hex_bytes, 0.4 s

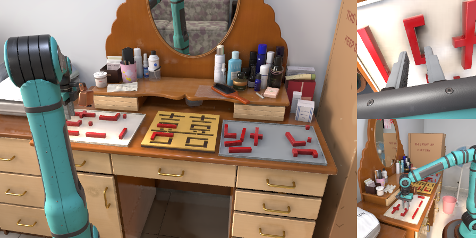R -493 637 1230, 1 100 0, 18 0 98, 26. Camera 696, -1 48 88, 100 2 0

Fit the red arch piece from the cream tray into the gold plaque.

836807834800800800C3A
